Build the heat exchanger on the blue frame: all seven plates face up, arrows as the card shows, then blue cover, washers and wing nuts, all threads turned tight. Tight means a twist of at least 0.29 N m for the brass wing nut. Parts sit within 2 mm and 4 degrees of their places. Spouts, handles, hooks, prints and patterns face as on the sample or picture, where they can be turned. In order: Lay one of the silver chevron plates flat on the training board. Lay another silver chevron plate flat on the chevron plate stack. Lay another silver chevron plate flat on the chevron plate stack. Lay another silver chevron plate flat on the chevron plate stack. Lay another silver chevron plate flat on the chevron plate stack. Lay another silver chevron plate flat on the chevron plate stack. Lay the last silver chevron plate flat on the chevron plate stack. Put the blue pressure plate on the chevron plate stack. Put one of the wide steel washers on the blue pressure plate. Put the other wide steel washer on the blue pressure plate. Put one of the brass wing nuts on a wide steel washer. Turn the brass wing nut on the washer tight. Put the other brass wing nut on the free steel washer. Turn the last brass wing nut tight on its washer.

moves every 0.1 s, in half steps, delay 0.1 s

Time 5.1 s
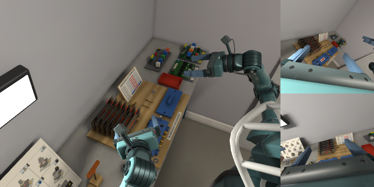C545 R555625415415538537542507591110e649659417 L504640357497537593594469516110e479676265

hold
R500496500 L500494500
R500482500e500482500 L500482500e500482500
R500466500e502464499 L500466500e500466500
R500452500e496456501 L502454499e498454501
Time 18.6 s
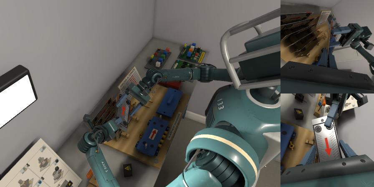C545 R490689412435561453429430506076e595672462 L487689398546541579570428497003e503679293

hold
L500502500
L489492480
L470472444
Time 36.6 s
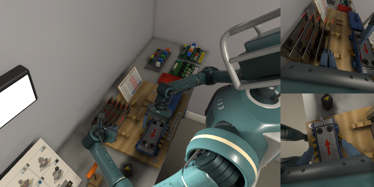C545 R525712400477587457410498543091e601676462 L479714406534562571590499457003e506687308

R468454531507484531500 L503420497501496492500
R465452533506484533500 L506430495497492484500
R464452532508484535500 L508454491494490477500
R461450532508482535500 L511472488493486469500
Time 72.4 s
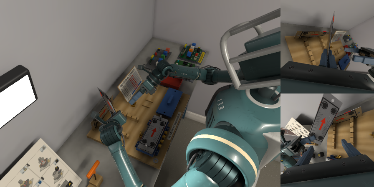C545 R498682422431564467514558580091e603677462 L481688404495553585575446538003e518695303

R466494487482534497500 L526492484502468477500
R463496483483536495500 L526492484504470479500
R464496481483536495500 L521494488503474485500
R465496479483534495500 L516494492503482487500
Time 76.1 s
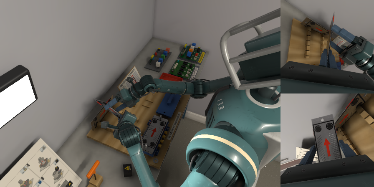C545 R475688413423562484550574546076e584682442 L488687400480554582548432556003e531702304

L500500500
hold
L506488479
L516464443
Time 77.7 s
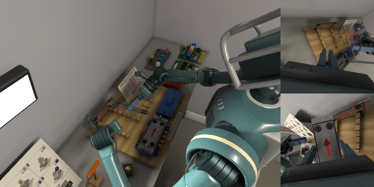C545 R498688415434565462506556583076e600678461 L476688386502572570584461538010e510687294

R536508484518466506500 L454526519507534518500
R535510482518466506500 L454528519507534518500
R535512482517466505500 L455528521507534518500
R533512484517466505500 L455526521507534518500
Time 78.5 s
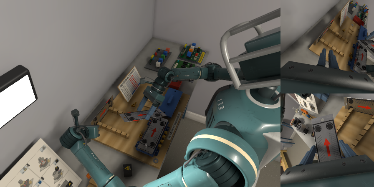C545 R513693408453573450458531585076e604673466 L457699396522568570598483486010e500680310

R529514484518466506500 L464528542507534518500
R527516486517466505500 L467528542507532518500
R524520485517466505500 L476522530504524512500
R523520487518466503500 L489510514502512506500
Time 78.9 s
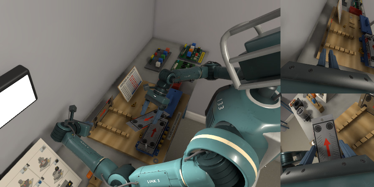C545 R519696404463578450436518575076e604672467 L449705405531568567592496461010e494672325

R520520486518466503500 L497502503500502503500
R518522488517466505500
R517524489517466505500
R515522490517468505500
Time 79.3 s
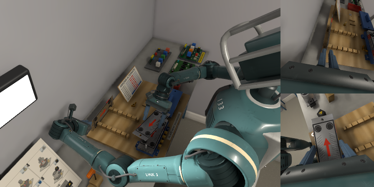C545 R524701401473584452418506557076e601671466 L448707407533568566590499456010e493669330

R511518491511478504500
R506516495506490501500
R502512499
hold
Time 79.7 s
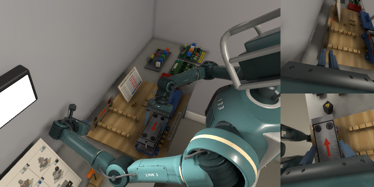C545 R526706400479587456410500543076e599671466 L448707407532568566590499456010e493669329

hold
hold
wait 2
R501498502
hold
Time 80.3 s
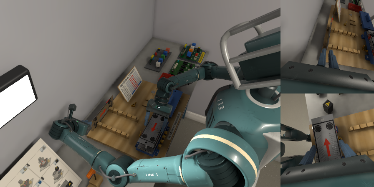C545 R526706400479587456410500543076e599671465 L448707407532568566590499457010e493669329

hold
hold
R500504500503500500500 L503508507
R501512502 L508516516501500502500
R501518502503500500500 L513528528
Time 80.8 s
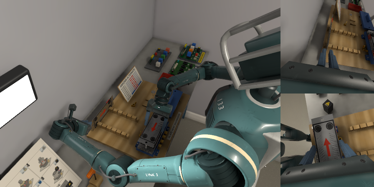C545 R526707400479588456410500543076e599671465 L448707407532568566590499457010e493669330

R500522500 L517538537
R500522500 L520540540
R500522500 L518536535
R500514500 L510524522
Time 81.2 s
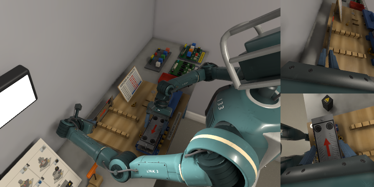C545 R526711400479588458410499543076e600672465 L451715414532568566590500456010e495670335

L503510510
hold
hold
L500500500500500500490
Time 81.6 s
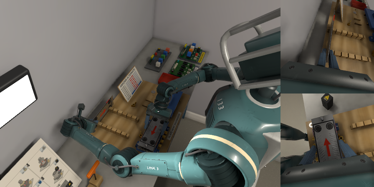C545 R526713400479588458410499543076e600673464 L453718417532568566590500457010e496670338

L500500500
hold
hold
hold
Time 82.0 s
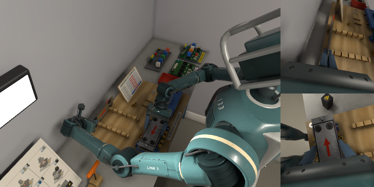C545 R526713400479588458410499543076e600673464 L453718417532568566590500456003e496670338

hold
R500508500
R500518500
R500514500
R500502500500500500515
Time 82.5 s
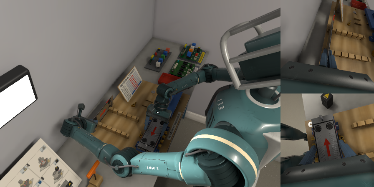C545 R526716400479588457410499543076e601674464 L453718417532568566590500456003e496670338

hold
hold
hold
R500496500 L500498500
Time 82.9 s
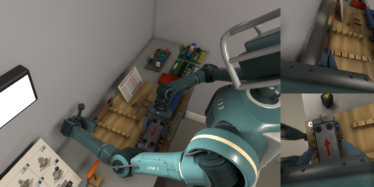C545 R526716400479588457410499543091e601674464 L453718417532568566590500456003e496670338

R500466500 L500486500
R497438503500498503500 L500468500
R487438513502494512500 L502442499
R475454523505488525500 L503422497500498497500e495500484
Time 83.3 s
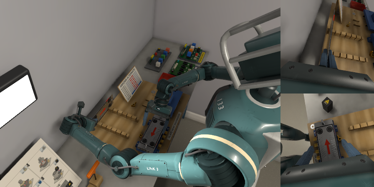C545 R525707400478588457409497542091e599671465 L453713418532568566590500456003e495670337

R467460529505484532500 L511420491498496491500
R464458532506482533500 L523432487499494486500
R463456530506484533500 L536456478497490477500
R461456529508484535500 L549472471493486469500
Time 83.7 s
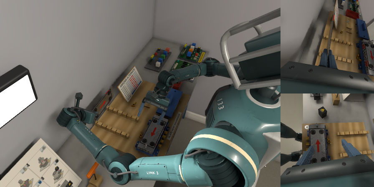C545 R518698407463583458408474530091e601667468 L456698415534567565591493460003e494670332

R457458530508484535500 L553484467492484465500
R454460529508484535500 L554486469492484465500
R450462528506484536500 L553488467491484464500e523534468
R448464524505484535500 L553488467491484464500
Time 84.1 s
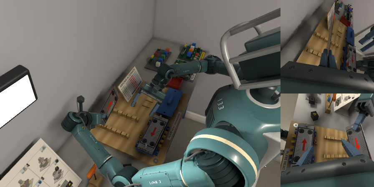C545 R509689413447573457415449517091e603665470 L468695408542563566591467473003e497677324

R444470520505484532500 L554488469492484465500
R443474515507486528500 L554486469492484465500
R464486506504492517500 L553486467492484465500
R488496502 L552488468492486465500
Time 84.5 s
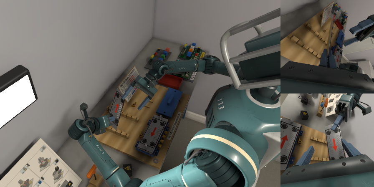C545 R497682417437563453427432506091e601665470 L479692401549555567581443487003e503684316

R500500500 L544488475493488472500
R500500500500500500500 L532490482495492478500
L515494490498496488500
hold
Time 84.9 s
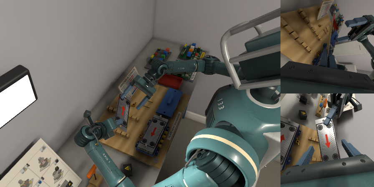C545 R497682417437562453428431506091e600665469 L488690396553549569570428497003e508688309

hold
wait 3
R502502499
hold
hold
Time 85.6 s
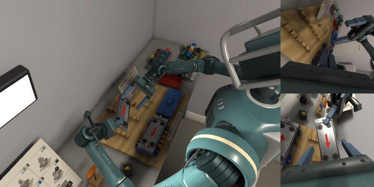C545 R497683417437562453428431506091e600665469 L488690396553550569570428497003e508689309

hold
R484516487500500503500
R470532476
R466536474500502503500 L500500500
R472528479
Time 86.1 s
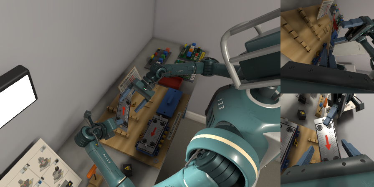C545 R493686414436561453429430506091e598667467 L488690396553550569570428497003e508689309

R486514489 L500498500502500499500
L500498500
R500500500
R500500500500500500460
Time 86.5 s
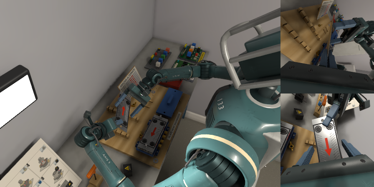C545 R490690412435560453430429507091e595669464 L488690396554549569569428497003e508689309

R500500500500500500460
R500500500500500500460
R500500500500500500460
R500500500500500500490
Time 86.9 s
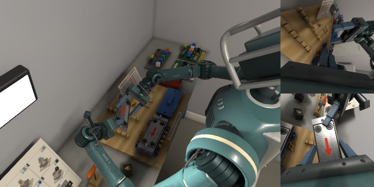C545 R490690412435560453430429507076e595669464 L488690396554549569569428497003e508689309

R500500500500500500490
R500500500500500500490
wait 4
L500500500500500500510
L500500500500500500507
hold
hold
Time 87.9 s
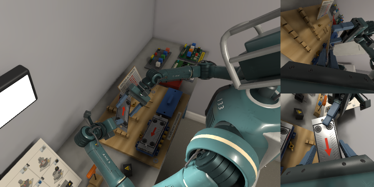C545 R490690412435560453430429507076e595669464 L488690396554549569570428497010e508688309

L488488482e499500496
L465466451
R513500497498502494500 L454460440503500503500
R536502491495508481500 L462474453505502506500
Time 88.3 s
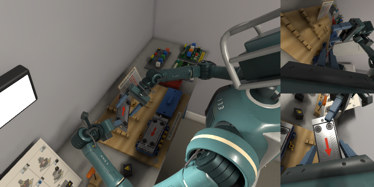C545 R490690412435560453430429507076e594669464 L484686391554549569569428497010e506687307

R555506489493514469500 L475492469507506515500
R564508487494516467500 L480506478510510522500
R565510485492516465500 L479518481514514530500
R566510483492516465500 L482522484515514531500
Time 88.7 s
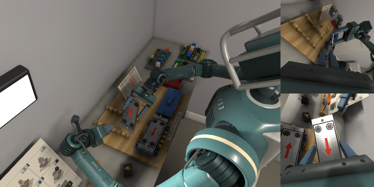C545 R500691409444570456418444516076e597668466 L477684383551551569576436491010e504684303

R563512482492516465500 L483522485516514533500
R560518482492516465500 L483522488515514534500
R556526480492514465500 L481524487515512534500e509506492
R552532478492514465500 L481522487516512533500
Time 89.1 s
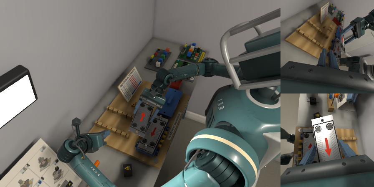C545 R514695406458580458410469530076e599667468 L473689380546554570588459475010e505684300

R548536477491516466500 L484522487516514533500
R545542476492514468500 L483522485515514534500
R532538482495510475500 L483520488514512530500
R514524491 L487518490512512524500
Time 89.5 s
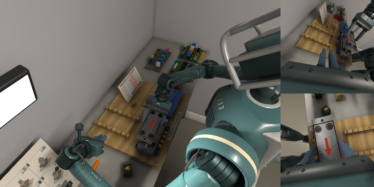C545 R524703401475586456409494541076e599670466 L470693377539556573592485463010e507686297

R504514499 L489512493508508516500
R500506503500500500500 L496504498505502509500
hold
hold
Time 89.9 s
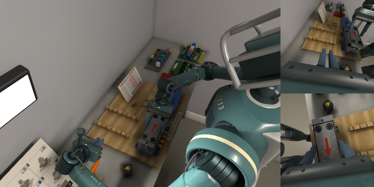C545 R526707400479587456410499543076e600671465 L467696376536556575590500457010e508686296

L500500500
R500498500
hold
R500496500
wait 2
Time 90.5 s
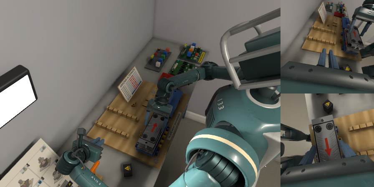C545 R526706400478587456410499543076e600671465 L467696376536556575590500457010e508686296

hold
R500504500
R500510500500500503500
R500516500
R500520500
